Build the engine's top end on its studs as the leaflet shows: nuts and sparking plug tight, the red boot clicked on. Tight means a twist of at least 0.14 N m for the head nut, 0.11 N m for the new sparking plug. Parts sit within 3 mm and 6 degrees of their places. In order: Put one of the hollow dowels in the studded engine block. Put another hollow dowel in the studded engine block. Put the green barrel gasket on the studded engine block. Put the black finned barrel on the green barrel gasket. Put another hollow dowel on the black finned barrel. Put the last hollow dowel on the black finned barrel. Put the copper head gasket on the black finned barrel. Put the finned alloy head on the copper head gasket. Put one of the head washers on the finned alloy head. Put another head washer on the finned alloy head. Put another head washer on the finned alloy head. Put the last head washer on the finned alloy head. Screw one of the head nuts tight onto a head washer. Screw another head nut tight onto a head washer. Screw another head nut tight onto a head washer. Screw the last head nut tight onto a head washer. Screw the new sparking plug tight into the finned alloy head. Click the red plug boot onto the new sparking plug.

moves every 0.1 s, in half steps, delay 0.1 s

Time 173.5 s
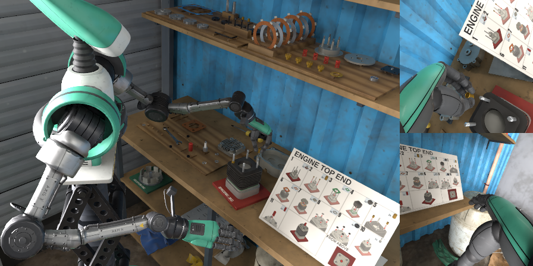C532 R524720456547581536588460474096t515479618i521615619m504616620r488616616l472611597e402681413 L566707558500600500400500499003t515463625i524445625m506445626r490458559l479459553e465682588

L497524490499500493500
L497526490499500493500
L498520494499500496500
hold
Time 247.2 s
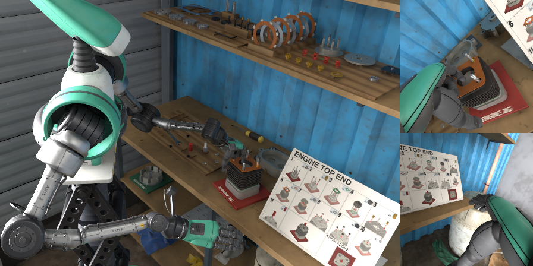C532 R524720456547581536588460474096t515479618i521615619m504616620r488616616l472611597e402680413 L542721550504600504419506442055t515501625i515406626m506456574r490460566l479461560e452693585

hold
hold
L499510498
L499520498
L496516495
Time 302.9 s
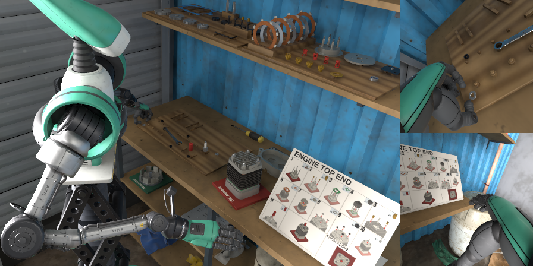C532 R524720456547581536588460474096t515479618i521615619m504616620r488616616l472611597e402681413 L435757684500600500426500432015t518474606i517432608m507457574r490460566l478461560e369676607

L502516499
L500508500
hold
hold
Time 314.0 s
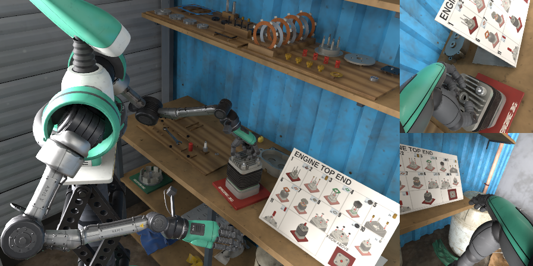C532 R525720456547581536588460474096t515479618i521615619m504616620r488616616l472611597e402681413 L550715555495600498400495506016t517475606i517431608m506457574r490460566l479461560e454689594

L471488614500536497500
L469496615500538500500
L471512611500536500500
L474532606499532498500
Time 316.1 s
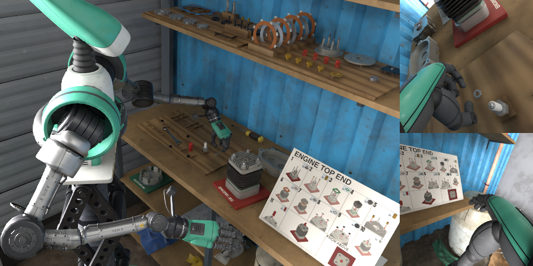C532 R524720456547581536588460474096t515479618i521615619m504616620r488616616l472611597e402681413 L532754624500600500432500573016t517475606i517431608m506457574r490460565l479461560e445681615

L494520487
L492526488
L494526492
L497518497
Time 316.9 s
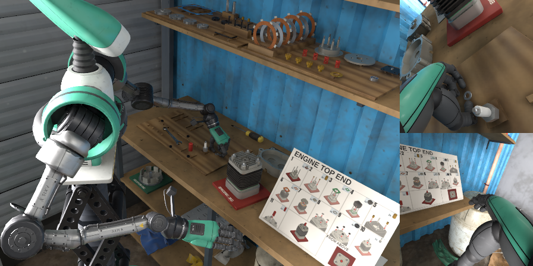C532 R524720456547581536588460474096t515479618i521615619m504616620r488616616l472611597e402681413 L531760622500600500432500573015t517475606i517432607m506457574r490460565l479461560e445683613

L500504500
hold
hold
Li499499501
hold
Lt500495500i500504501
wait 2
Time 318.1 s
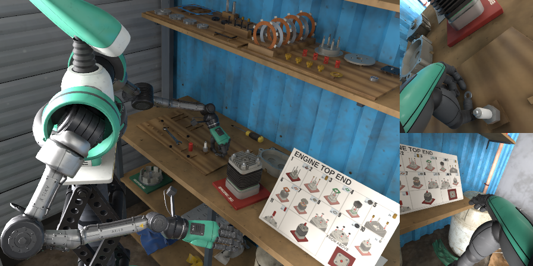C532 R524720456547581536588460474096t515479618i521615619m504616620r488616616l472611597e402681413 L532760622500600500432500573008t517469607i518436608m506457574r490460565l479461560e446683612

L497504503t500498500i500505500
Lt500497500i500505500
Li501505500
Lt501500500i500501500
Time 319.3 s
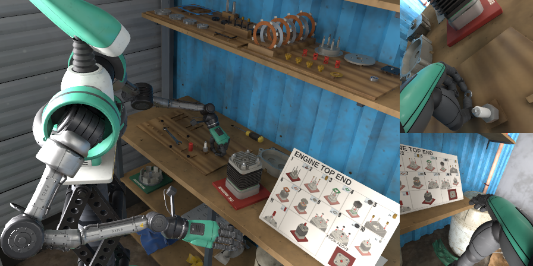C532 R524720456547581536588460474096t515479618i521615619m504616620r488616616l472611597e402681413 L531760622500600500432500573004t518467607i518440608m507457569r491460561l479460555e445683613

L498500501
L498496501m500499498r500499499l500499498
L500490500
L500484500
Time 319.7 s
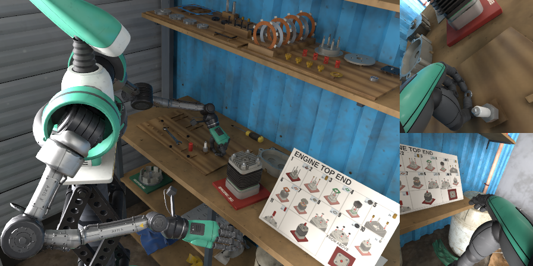C532 R524720456547581536588460474096t515479618i521615619m504616620r488616616l472611597e402681413 L531760622500600500432499573004t518467606i518440608m507456566r490459559l478459553e445683613

L502480499r500499499
L503478495t500497499i501503499l500500501
L508468485t500498499i500503499m500500501r500499501l500501501
L515452474m500500502r500500502l500501502
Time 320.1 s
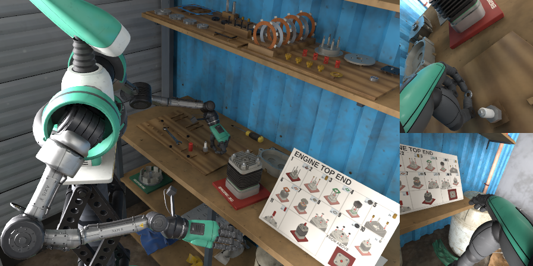C532 R524720456547581536588460474096t515479618i521615619m504616620r488616616l472611597e402681413 L531756621500600500432500573004t518467606i518440608m507456565r490458558l478459552e443683614

L526434460
L535418442500498500500m500500502
L541410431
L544408426500498500500
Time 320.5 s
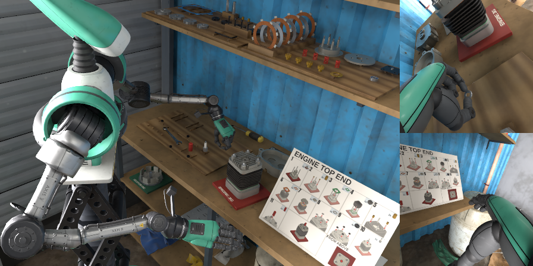C532 R524720456547581536588460474096t515479618i521615619m504616620r488616616l472611597e402681413 L536743613500600501432499573004t518467607i518440608m507456567r490458560l478460554e442682616

L548412420
L550420413500498500500
L551432409
L556442405499496498500
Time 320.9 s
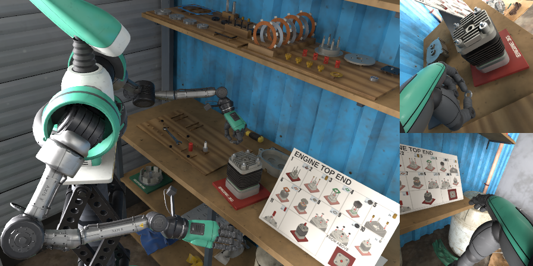C532 R524720456547581536588460474096t515479618i521615619m504616620r488616616l472611597e402681413 L547723594500600501431499572004t518467607i518440608m507456568r490458560l478460554e451680612

L553454411
L546466421
L535478442500498500500
L521488463
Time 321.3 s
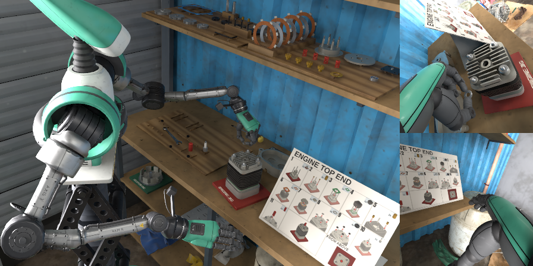C532 R524720456547581536588460474096t515479618i521615619m504616620r488616616l472611597e402681413 L557714576500600500429499571004t518467607i518440608m507456568r490458560l478460554e461677604

L510496481
hold
hold
hold
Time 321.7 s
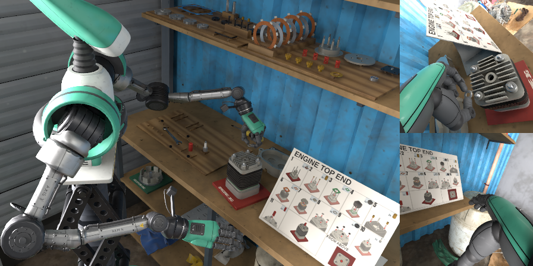C532 R524720456547581536588460474096t515479618i521615619m504616620r488616616l472611597e402681413 L559713573500600500429499570004t518467607i518440608m507456568r490458560l478460554e462677602

hold
L497508497
L493514495499500498500
L492518494
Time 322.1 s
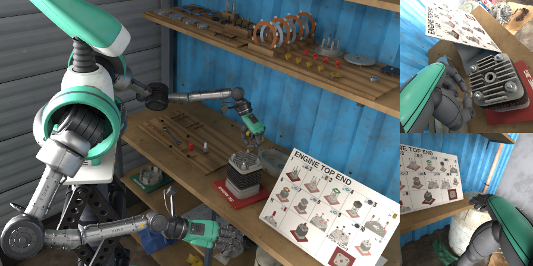C532 R524720456547581536588460474096t515479618i521615619m504616620r488616616l472611597e402681413 L559714572500600500429500570004t518467607i518440608m507456568r490458560l478460554e462677602

L493516495499500498500
L497512497
hold
hold
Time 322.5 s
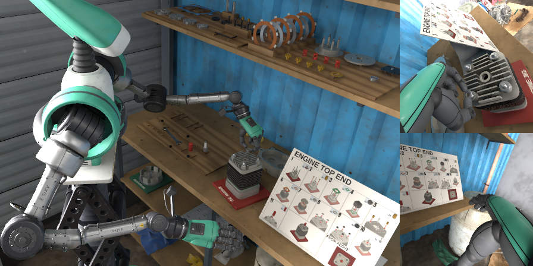C532 R524720456547581536588460474096t515479618i521615619m504616620r488616616l472611597e402681413 L558717571501600500429501570004t518467607i518440608m507456568r490458560l478460554e460679602

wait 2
L499498498
L502502499
L502508499
L503510500
L502510499
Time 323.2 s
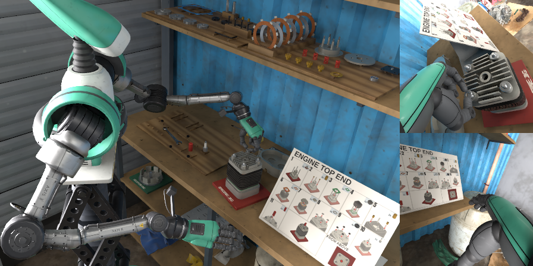C532 R524720456547581536588460474096t515479618i521615619m504616620r488616616l472611597e402681413 L558718571501600499429501570004t518467607i518440608m507456568r490458560l478460554e461679602

L500496500
L500492500
hold
hold
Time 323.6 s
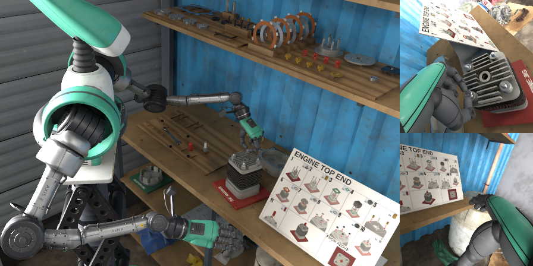C532 R524720456547581536588460474096t515479618i521615619m504616620r488616616l472611597e402681413 L558718571501600499429501570004t518467607i518441608m507456568r490458560l478460554e461679602

hold
hold
L502494499
L502488499
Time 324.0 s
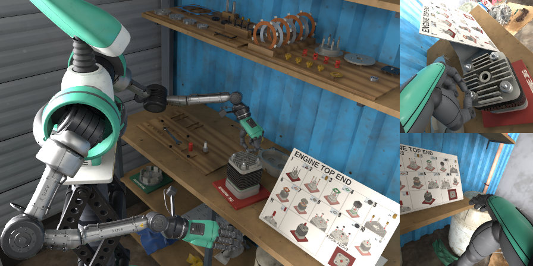C532 R524720456547581536588460474096t515479618i521615619m504616620r488616616l472611597e402681413 L558718571501600499429501570004t518468607i518441608m507456568r490458560l478460554e461679602

hold
hold
hold
L497500503503500495500
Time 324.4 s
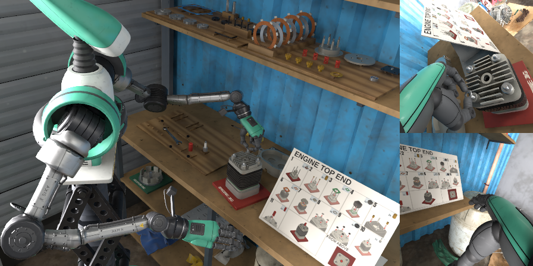C532 R524720456547581536588460474096t515479618i521615619m504616620r488616616l472611597e402681413 L559716571501600500429501570004t518467607i518441608m507456568r490458560l478460554e461679602

L496502501504500489500
L496502501505500488500
L496502501505500488500
hold
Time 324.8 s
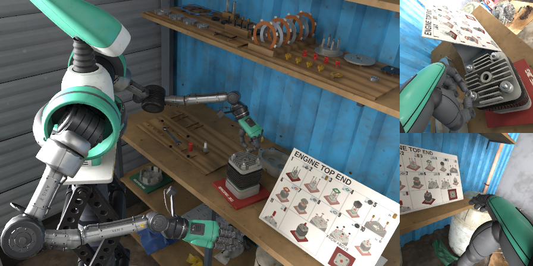C532 R524720456547581536588460474096t515479618i521615619m504616620r488616616l472611597e402681413 L558717571507600502429503570004t518467607i518441608m507456568r490458560l478460554e458681603

hold
hold
hold
L500498497
L500500497
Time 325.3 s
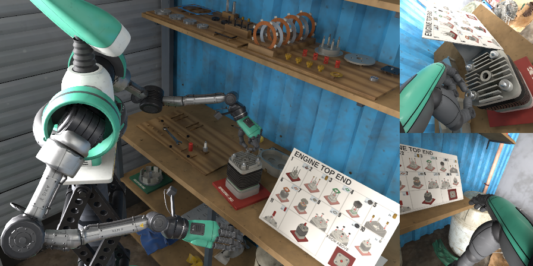C532 R524720456547581536588460474096t515479618i521615619m504616620r488616616l472611597e402681413 L558717571510599503429505570004t518467607i518441608m507456568r490458560l478460554e457682604

L503504497502500499500
L503508500
L503510500
L500500500
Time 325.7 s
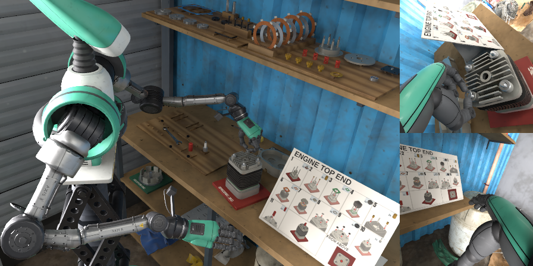C532 R524720456547581536588460474096t515479618i521615619m504616620r488616616l472611597e402681413 L559718571511599504429505570004t518467607i518441608m507456568r490458560l478460554e457682603

hold
hold
hold
hold
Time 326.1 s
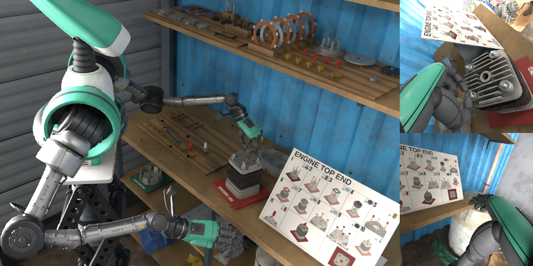C532 R525720456547581536588460474096t515479618i521615619m504616620r488616616l472611597e402681413 L559718571510599504429504570004t518467606i518441608m507456568r490458560l478460554e457682603

hold
L500494500
L500488500
hold
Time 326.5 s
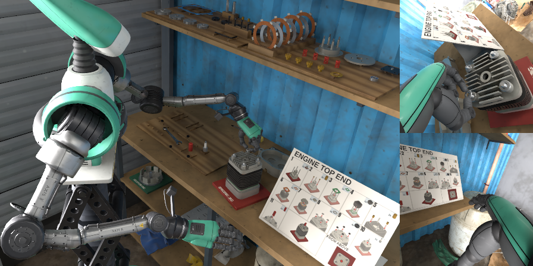C532 R524720456547581536588460474096t515479618i521615619m504616620r488616616l472611597e402681413 L559717571510599504429504570004t518467606i518441608m507456568r490458560l478460554e457682603

L500496500
hold
Lt499498499i501504497
hold
L498500501496500498500i501504498m500500499
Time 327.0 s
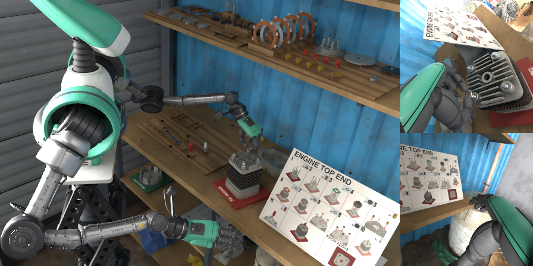C532 R524720456547581536588460474096t515479618i521615619m504616620r488616616l472611597e402681413 L559716571510599504429504570004t518467606i518441608m507456568r490458560l478460554e457681603

L498502501492500496500
L500504503490500495500
L500504503490500495500
hold
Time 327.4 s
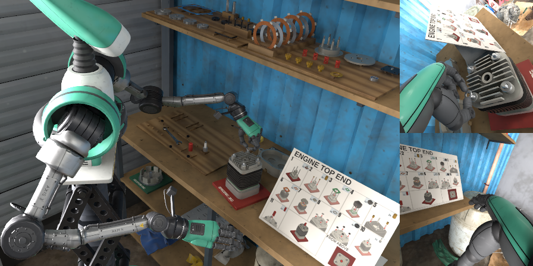C532 R524720456547581536588460474096t515479618i521615619m504616620r488616616l472611597e402681413 L559717571513599499429510570004t517467607i518441608m507456567r490458560l478460554e455683604

L498500501r500500499
Lm500500499l501500499
hold
Lt500497499
L499500498
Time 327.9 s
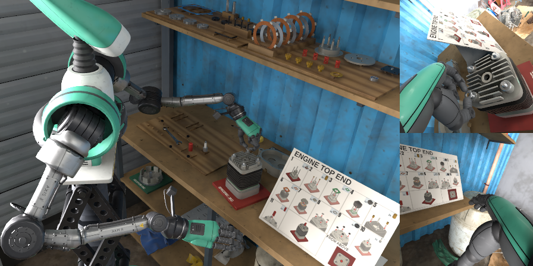C532 R524720456547581536588460474096t515479618i521615619m504616620r488616616l472611597e402681413 L558717571514599497429512570004t517467607i518441608m507456566r490458559l479460553e455683604

Lm500500499
L502504499i501504497r500499499
L504508499l500499499
L502510499
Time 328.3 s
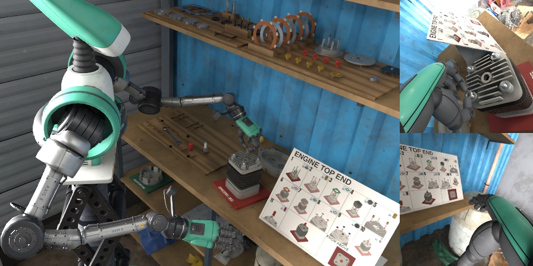C532 R524720456547581536588460474096t515479618i521615619m504616620r488616616l472611597e402681413 L558717571514599497429512570004t517467607i519441608m507456565r490458559l479460553e455683604

L500500500i500504498
Lt500496498
hold
hold
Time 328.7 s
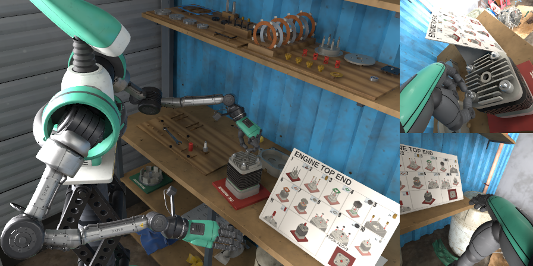C532 R524720456547581536588460474096t515479618i521615619m504616620r488616616l472611597e402681413 L559718571514599497429512570004t517468607i518441607m507456565r490457558l479459552e455683604

hold
hold
L502492499
L502488499
L500490500
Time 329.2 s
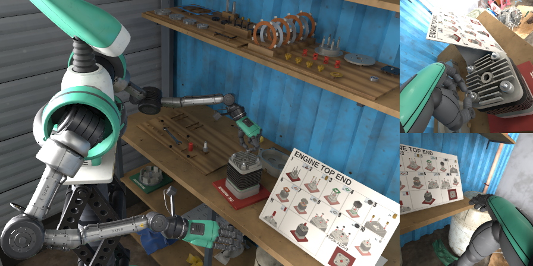C532 R524720456547581536588460474096t515479618i521615619m504616620r488616616l472611597e402681413 L559717571514599497429512570004t517468607i518441607m507456565r490457558l479459552e455683604

hold
hold
hold
L500500500502500506500
L497502500503500510500
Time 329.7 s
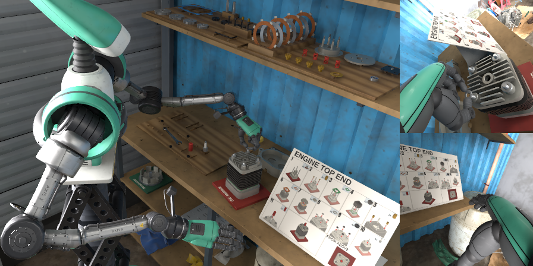C532 R524720456547581536588460474096t515479618i521615619m504616620r488616616l472611597e402681413 L559716571513599497429511570004t517468607i518441607m507456565r490457558l479459552e456682604

L497502500505500512500
L497504500506500510500
L499502498504500507500
L498500501
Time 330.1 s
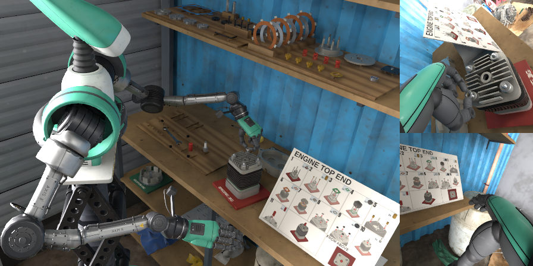C532 R524720456547581536588460474096t515479618i521615619m504616620r488616616l472611597e402681413 L558717571506600501429503570004t517468607i518441607m507456565r490457558l479459552e458681603

hold
hold
L500500500
L502504499
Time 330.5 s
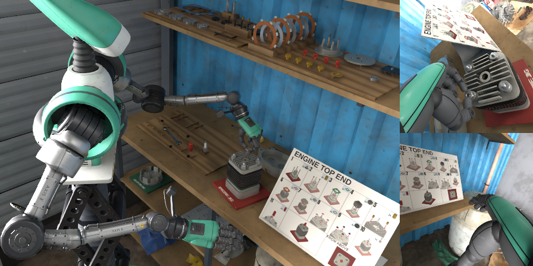C532 R524720456547581536588460474096t515479618i521615619m504616620r488616616l472611597e402681413 L558717571505600501429503570004t517468607i518441607m507456565r490457558l479459552e458680603

L504508499
L504510499
L502512499
L500508500
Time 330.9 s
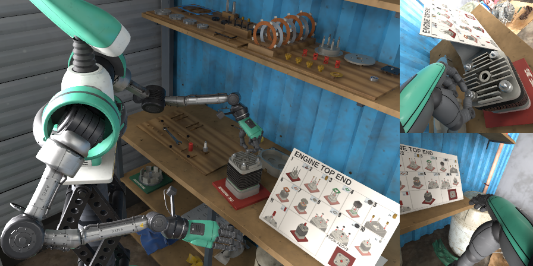C532 R524720456547581536588460474096t515479618i521615619m504616620r488616616l472611597e402681413 L558719571505600501429503570004t517468607i518441608m507456565r490457558l479459552e459680602

hold
hold
Li500503499m500500499
Lt500498499i500501500
Lt500501500i500499500m500500501
